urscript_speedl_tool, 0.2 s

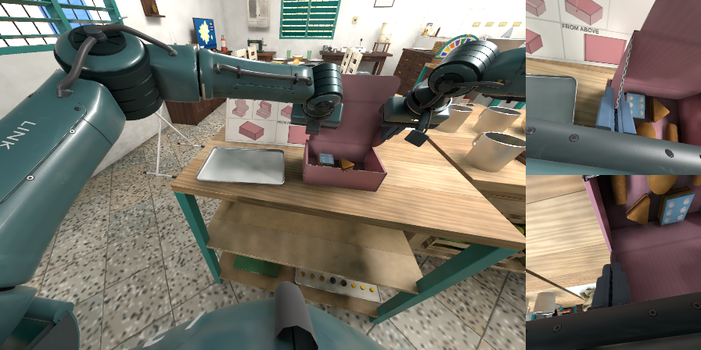R 337 222 437, 12 82 56, -98 1 18, 2. L 143 224 481, 18 68 71, 97 1 -26, 2. Base. Camera 1190, 0 64 77, 100 0 0

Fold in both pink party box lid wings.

speedl(in_tool([0.068, 0.033, 0.018, 0.27, -0.75, 0.57]), a=5) # right
rq_move(249) # right
speedl(in_tool([-0.071, 0.037, 0.004, 0.40, 0.75, -0.50]), a=5) # left
rq_move(247) # left
set_base([0.000, 0.000, 0.00])
